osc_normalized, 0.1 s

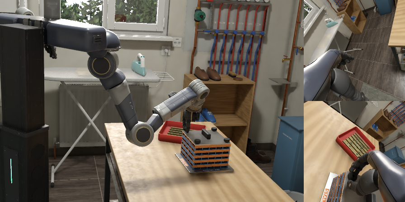R 459 -387 143, -1 0 -100, 82 57 0, 19, tips 15 30 124, 24 63 125, 6 64 125, -10 42 56, -22 42 51. L 336 358 363, 0 0 -100, -100 0 0, 96, tips 15 12 123, 21 -106 124, 4 -106 125, -13 -107 122, -28 -104 102. Base. Camera -1060 -1127 746, 82 50 -28, 54 -84 6

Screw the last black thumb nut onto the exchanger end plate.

[-0.006, -0.003, 0.001, 0.002, 0.002, -0.197, 0.91, 0.000, 0.000, 0.000, 0.000, 0.000, 0.000, 0.000, 0.000, 0.000, 0.000, 0.000, 0.000, 0.000, 0.000, 0.000, 0.000, 0.000, 0.000, 0.000, 0.000, 0.000, -1.00, 0.000, 0.000, 0.000, 0.000, 0.000, 0.000, 0.000, 0.000, 0.000, 0.000, 0.000, 0.000, 0.000, 0.000, 0.000, 0.000, 0.000, 0.000]
